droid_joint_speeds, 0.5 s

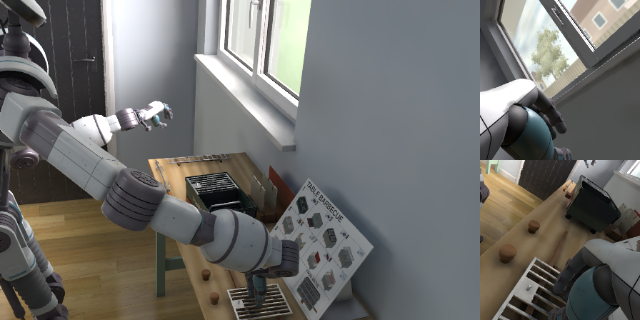R joints 76 62 -98 60 136 -65 -105, 623 -557 34, -1 0 -100, 14 99 -1, 24, tips 21 36 154, 30 81 155, 7 80 155. L joints 4 26 9 112 -31 -44 56, 649 550 183, 60 41 -69, -56 -40 -73, 24, tips 22 -36 153, 30 -80 155, 6 -81 155. Torso joints 560. Base. Camera 42 -1601 1053, 38 82 -43, 92 -39 7

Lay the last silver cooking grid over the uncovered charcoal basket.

[-0.01, -0.01, 0.01, -0.02, 0.01, 0.00, -0.01, 0.80, 0.000, 0.000, 0.000, 0.000, -0.003, 0.000, -0.002, -0.001, -0.001, 0.01, 0.00, 0.00, 0.00, 0.00, 0.00, 0.00, 0.79, 0.000, 0.000, 0.000, 0.000, 0.000, 0.000, 0.000, 0.000, 0.000, -0.001, 0.000, 0.000, 0.000]
